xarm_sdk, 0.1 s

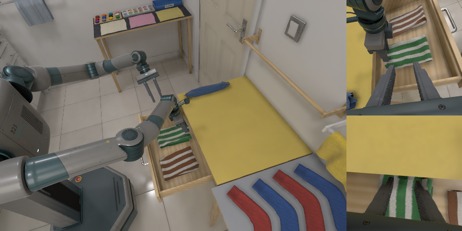R 766 72 695, 29 -2 -96, -8 -100 0, 45. L 654 220 843, 15 -67 -73, -98 1 -21, 39. Base. Camera 582 -583 1641, 12 63 -77, 95 -29 -9
right.set_servo_cartesian([765.7, 72.0, 694.7, 180.0, -16.8, -4.5])
right.set_gripper_position(299)
left.set_servo_cartesian([654.0, 220.5, 842.9, -163.9, -41.0, -101.5])
left.set_gripper_position(260)
base.move(0.0, 0.0, 0.0)

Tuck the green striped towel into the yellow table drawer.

right.set_servo_cartesian([762.8, 71.3, 700.8, 179.6, -16.0, -4.0])
left.set_servo_cartesian([654.2, 220.6, 842.6, -163.9, -41.0, -101.5])
base.move(0.1, 0.1, 0.0)
